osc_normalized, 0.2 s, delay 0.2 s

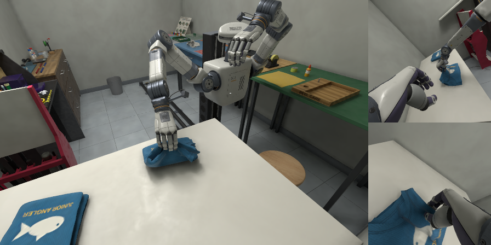R 389 -628 890, 12 -4 -99, 94 -31 13, 1, tips 17 42 123, 21 59 126, 4 58 126, -13 52 122, -28 53 109. L 370 -306 1143, 5 -25 -97, -13 96 -25, 22, tips 15 -28 124, 21 -66 125, 4 -65 125, -13 -67 121, -28 -68 109. Base. Camera 853 -847 1362, -70 42 -58, 54 84 -5

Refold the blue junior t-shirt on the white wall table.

[-0.049, 0.012, 0.006, -0.020, -0.066, 0.000, 1.00, 0.000, 0.000, 0.000, 0.000, 0.000, 0.000, 0.000, 0.000, 0.000, 0.000, 0.000, 0.000, 0.000, -0.006, 0.000, 0.000, 0.000, 0.000, 0.000, 0.000, 0.000, 0.52, 0.000, 0.000, 0.000, 0.000, 0.000, 0.000, 0.000, 0.000, 0.000, 0.000, 0.000, 0.000, 0.000, 0.000, 0.000, 0.000, 0.000, 0.000]
